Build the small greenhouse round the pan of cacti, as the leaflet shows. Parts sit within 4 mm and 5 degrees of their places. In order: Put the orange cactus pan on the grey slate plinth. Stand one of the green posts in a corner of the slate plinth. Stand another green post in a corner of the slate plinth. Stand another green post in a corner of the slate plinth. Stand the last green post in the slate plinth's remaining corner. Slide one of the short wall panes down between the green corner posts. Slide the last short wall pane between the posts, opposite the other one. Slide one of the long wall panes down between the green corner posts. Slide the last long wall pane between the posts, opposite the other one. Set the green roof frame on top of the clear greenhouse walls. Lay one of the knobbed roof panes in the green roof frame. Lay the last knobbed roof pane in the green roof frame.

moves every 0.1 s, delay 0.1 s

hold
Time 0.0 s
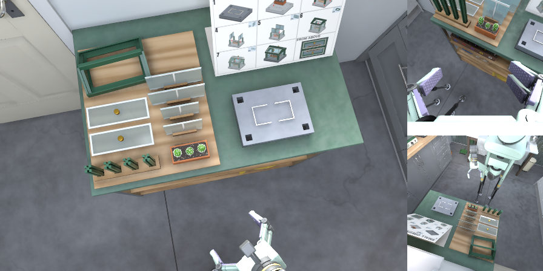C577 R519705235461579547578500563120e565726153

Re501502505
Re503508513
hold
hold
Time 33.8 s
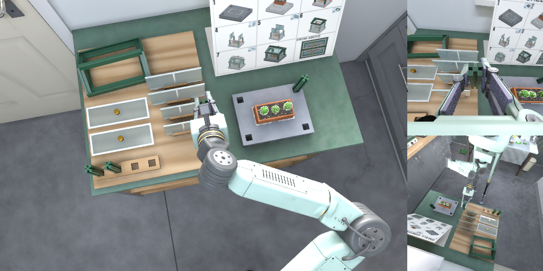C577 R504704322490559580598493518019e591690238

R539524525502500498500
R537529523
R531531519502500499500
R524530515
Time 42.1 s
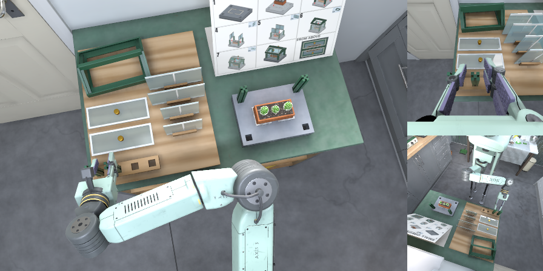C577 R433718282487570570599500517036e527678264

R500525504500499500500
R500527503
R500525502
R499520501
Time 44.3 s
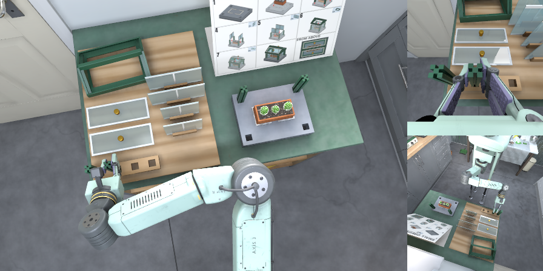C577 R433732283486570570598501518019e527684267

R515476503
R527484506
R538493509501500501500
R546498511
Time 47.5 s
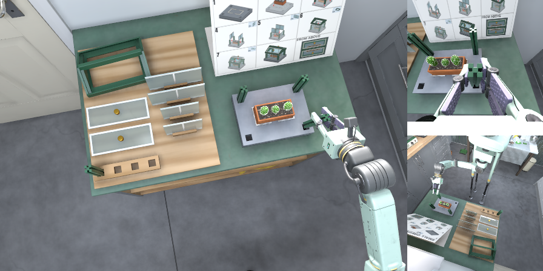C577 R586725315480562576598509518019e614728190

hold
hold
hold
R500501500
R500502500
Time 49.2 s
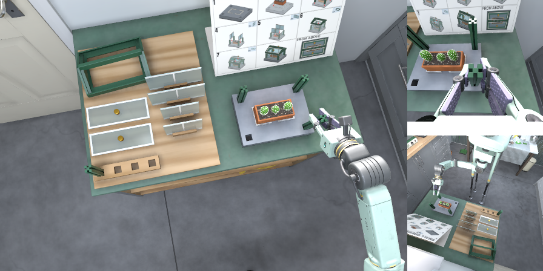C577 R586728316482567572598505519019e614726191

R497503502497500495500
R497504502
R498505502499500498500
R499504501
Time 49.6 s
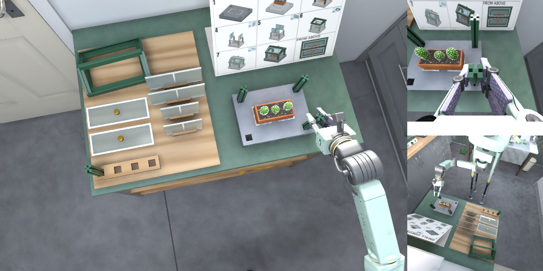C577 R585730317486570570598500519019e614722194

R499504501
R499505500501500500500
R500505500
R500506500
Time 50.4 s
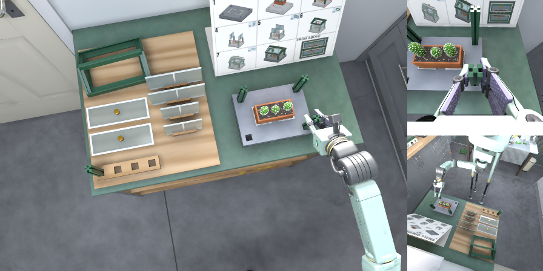C577 R584734317487570570598500519019e614725193

R500501500
hold
hold
R500501500500500500516
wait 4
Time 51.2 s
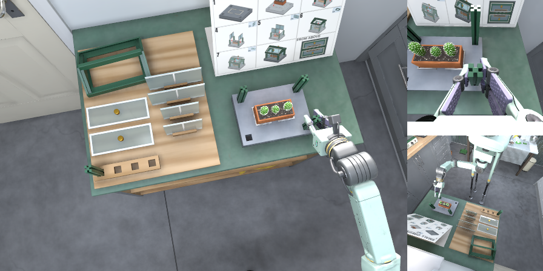C577 R584734317487570570598500519019e614725193

hold
hold
hold
hold
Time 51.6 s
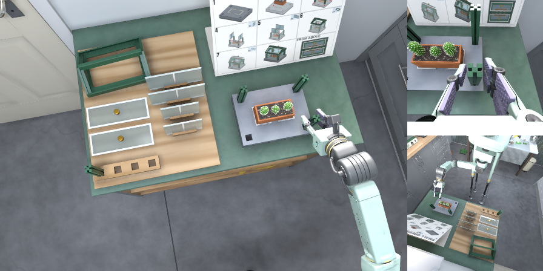C577 R584735317487570570598500519035e614725193

hold
R500494500
R500486500
R500475500
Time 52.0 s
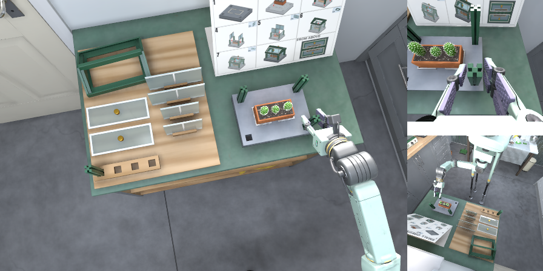C577 R584734317487570570598500519035e614725193

R499465500
R499455500
R497453500
R489462498
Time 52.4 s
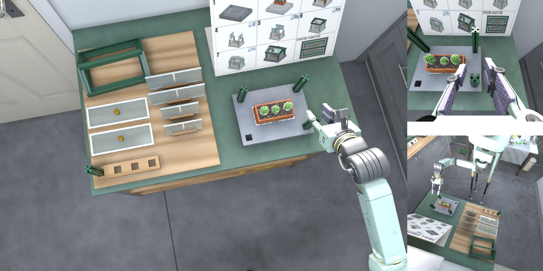C577 R584719317487570570598500519035e614716196

R479474495
R466487492
R456498489
R450503488
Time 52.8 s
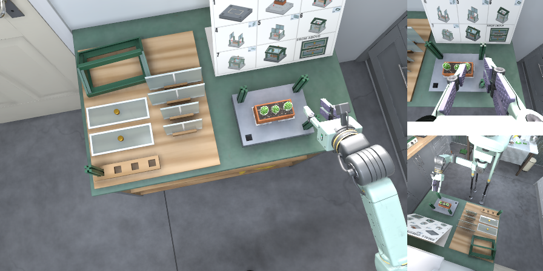C577 R575707315487570570598500519035e614707199

R449504488
R449503488499500501500
R448503487
R449503488
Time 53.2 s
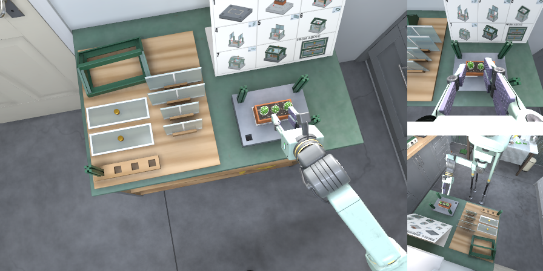C577 R552708310487570570598500519035e612702203

R448504488
R450504488500500500500
R450504487
R448503487
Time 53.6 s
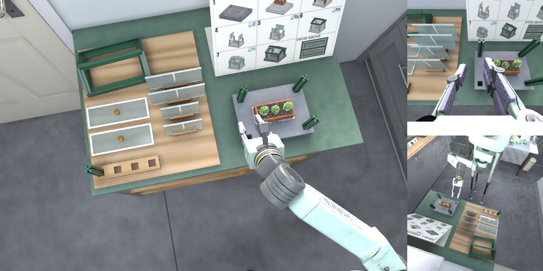C577 R530710304487571570598500518035e608694212

R448503488e478482534
R449504488
R448504487
R449503487
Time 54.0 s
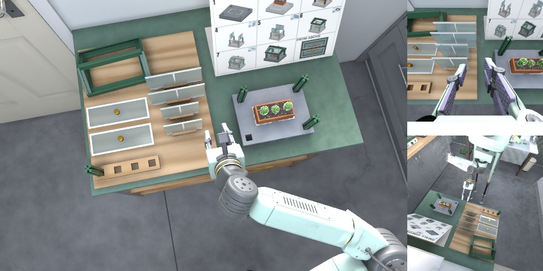C577 R507711299487571570598500518035e598685226

R449503488e461494541
R448503488e456501544
R448504488e451505544
R448503487500501500500e450500538
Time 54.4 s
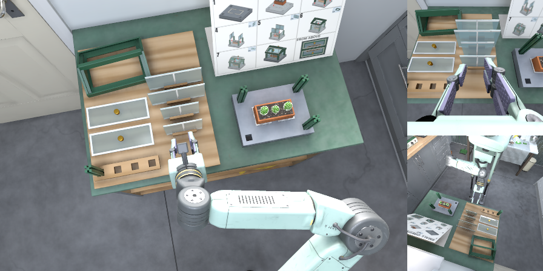C577 R484713294487571569598500518035e582681244

R448503487
R449503488
R448503487
R449503487e447494515
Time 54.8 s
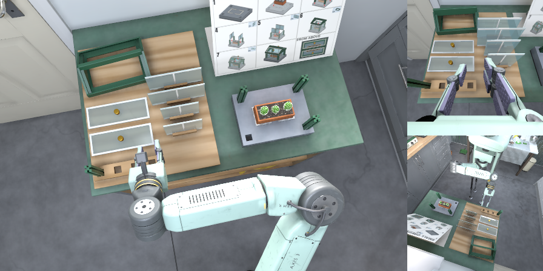C577 R461714289488571570599500517035e558677257

R449503488e444509517
R449504488500500501500e444512514
R449504487
R455502488
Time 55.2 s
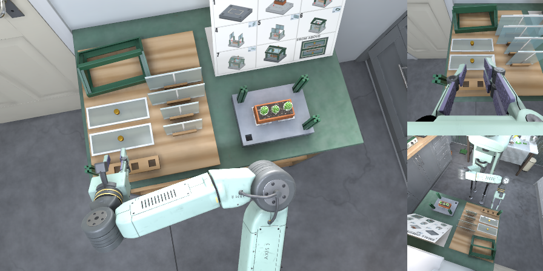C577 R438716283488571569599500517035e533678264

R461502490
R473502494
R484501496
R492500498
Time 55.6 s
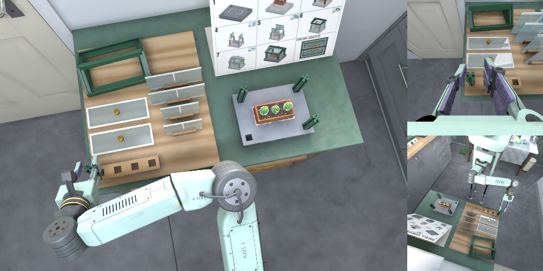C577 R421717279488571570599500517035e515678264

hold
hold
hold
R501504501500500500503
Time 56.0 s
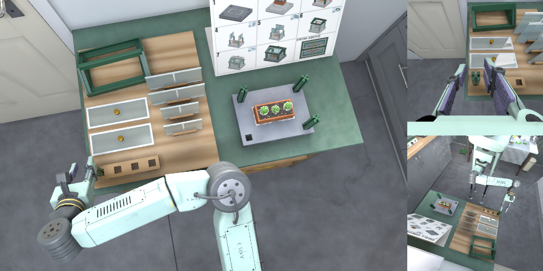C577 R419717279488571570599500517035e513678263

R500510502
R500518504500499500500
R500525504
R500527504500499500500
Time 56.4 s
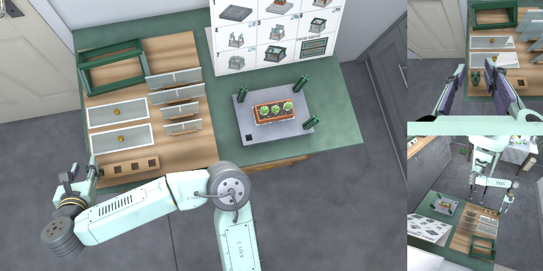C577 R419721280487571570598500518038e513680264

R500526502
R500520501
R500512500
R500505499
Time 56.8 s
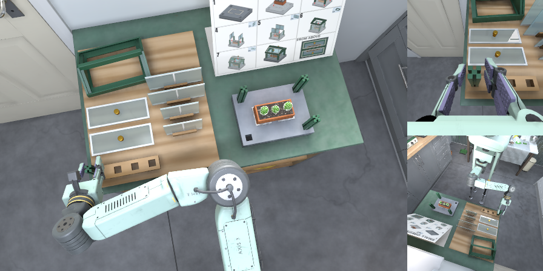C577 R419732281487571570598500518038e513685266

hold
R500500500
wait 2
R500500500500500500471
hold
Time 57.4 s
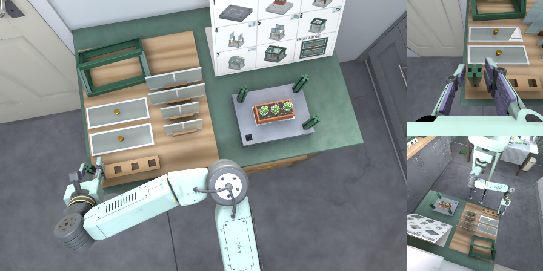C577 R419733281487571569598500518038e513685266

hold
hold
hold
hold
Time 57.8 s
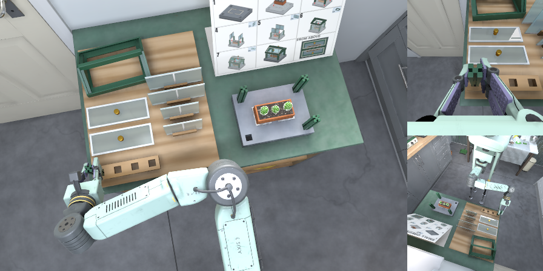C577 R419733281487571570598500518019e513685266

hold
hold
R500497500
R500492500
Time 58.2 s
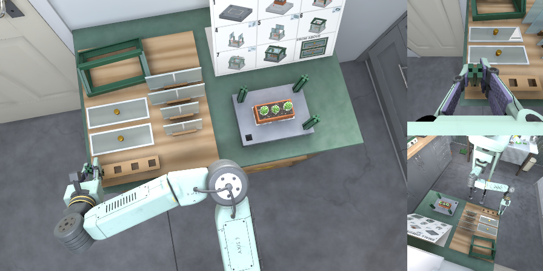C577 R419733281487571569598500518019e513685266

R502484500
R505476501
R513476503
R525483506
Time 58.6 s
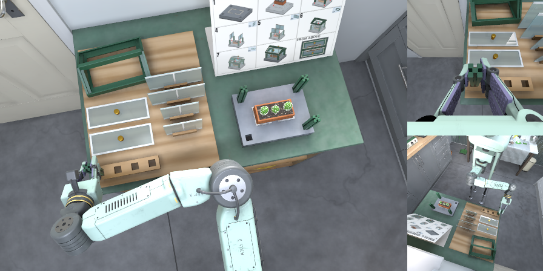C577 R421725281486571569598501519019e515682266

R537492509501500499500
R546497511502500498500
R550499511
R551499512502501499500
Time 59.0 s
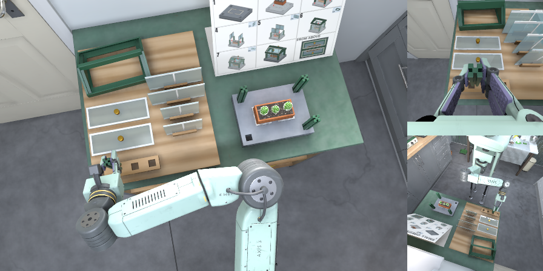C577 R438722285487570571598499519019e530680265

R551499512502501498500
R550499511
R550500511501500499500
R550500511502500498500
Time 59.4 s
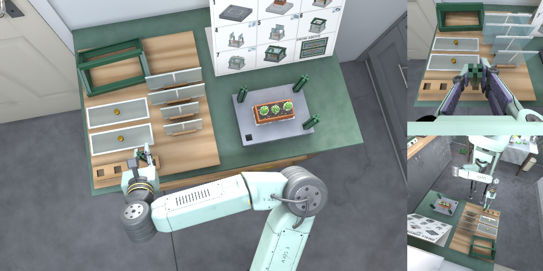C577 R461722289488568572598497519019e554681261

R550499511
R551499512501501499500
R550499512502501499500
R551499511502500498500
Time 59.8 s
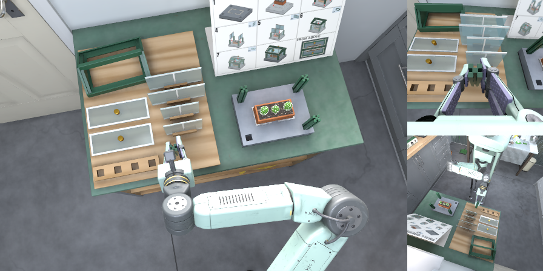C577 R483721294490567574598495518019e577686250

R550499511501500498500
R551499512501500498500
R550499511502500499500
R550500511502501499500
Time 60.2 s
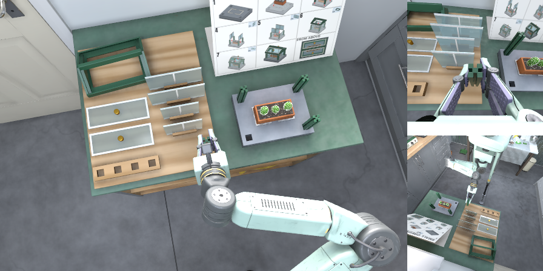C577 R506721299491565575598492519019e596693234

R550499511502501499500
R549499511502500499500
R543502509501500499500
R534506508501500499500
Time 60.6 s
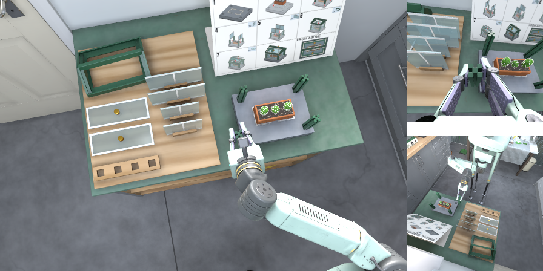C577 R528721304492563577598490518019e608702215

R523509505
R511512502
R503510500
hold
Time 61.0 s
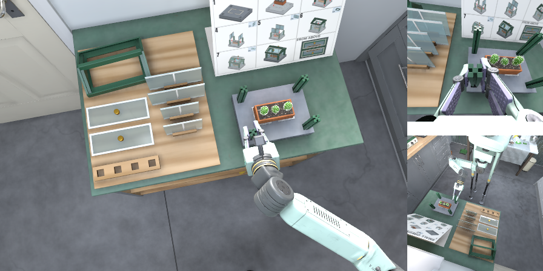C577 R536725305493562578598489518019e612708207

hold
hold
R500501501
R500503501
R500504500
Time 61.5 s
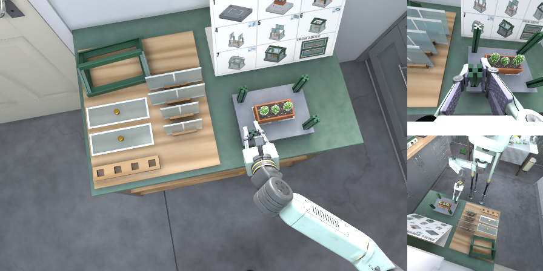C577 R536726305493563578598489518019e612709207

R500503500
R500502500
R499501499
R499500498
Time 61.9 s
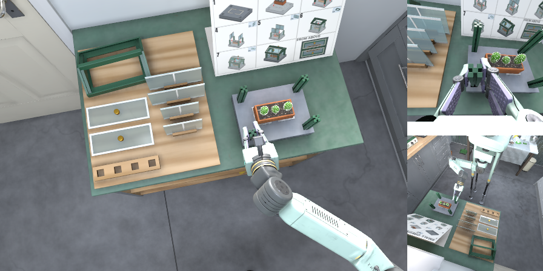C577 R536727306493563578598489518019e612710207

R498500497
R499500498499500500500
R501501501496500502500
R502502503494500504500
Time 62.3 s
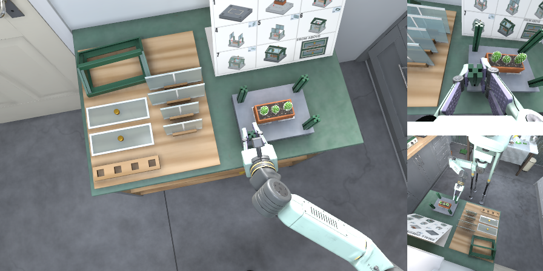C577 R535727305493562578598489518019e612710207

R502502504494500504500
R502502504495500503500
R502502504496500503500
R502503504496500503500
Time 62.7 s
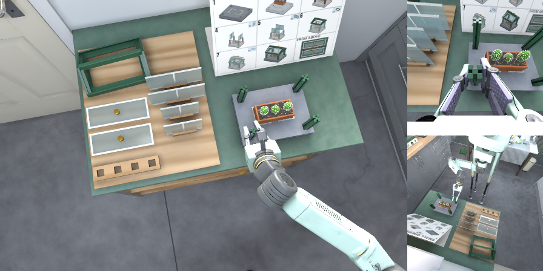C577 R537728306490568572598495519019e611709208

R502504503497500503500
R501504502
R501505502
R500505501
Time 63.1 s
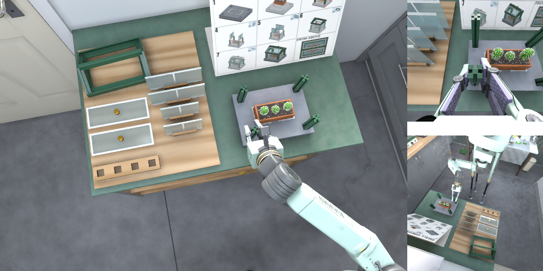C577 R537730308487571569598500519019e611710208

R500505501
R500505501
R500505500
R500506500
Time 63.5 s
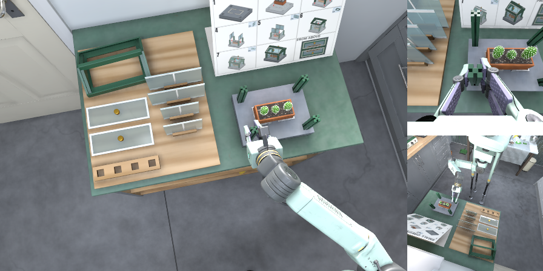C577 R537732308487571569598500519019e611712208

R500505500
R500504500
hold
hold
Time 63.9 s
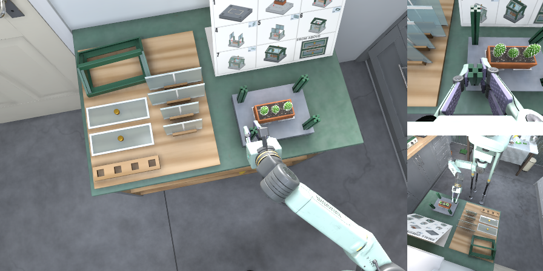C577 R537734308487571569598500519019e611713208

R500501500500500500516
hold
hold
hold
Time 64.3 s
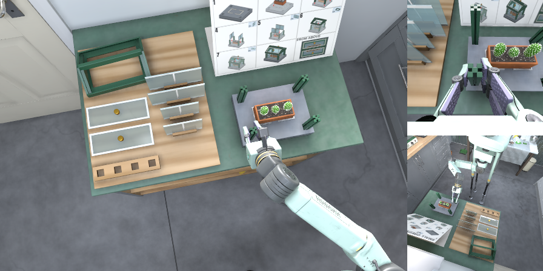C577 R537735308487571569598500519025e612714208

hold
hold
R500493500
R500485500
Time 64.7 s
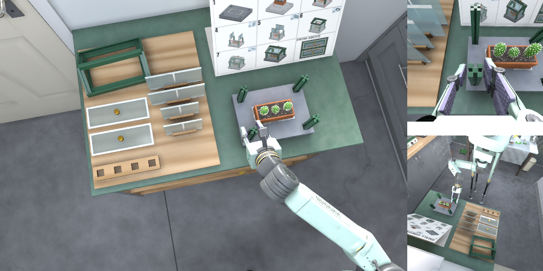C577 R537735308487571569598500519035e612714208

R500473500
R500463500
R500455500
R498455500500499500500
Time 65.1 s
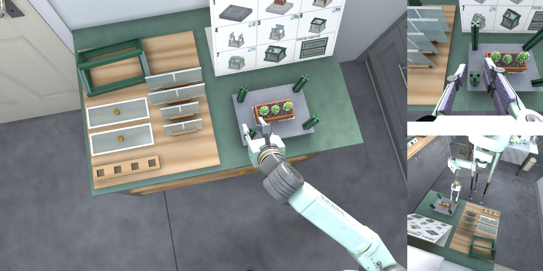C577 R538723308487571569598500519035e611707209

R493464501500494500500
R487477502500488500500
R483492503501485500500
R481502503501483500500
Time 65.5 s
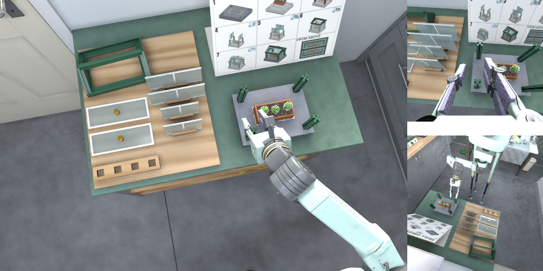C577 R534708308481571568596499528035e609700212

R480507503500482501500
R480507503500481501500
R480507502501482500500
R479507502501482500500
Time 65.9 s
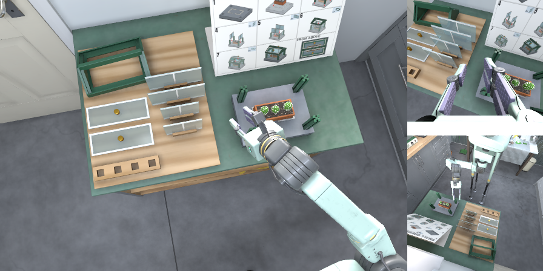C577 R526710310463570560585500553035e608707217

R479507502500482501500
R481507503500482501500
R480507502501481501500
R480506502501482500500
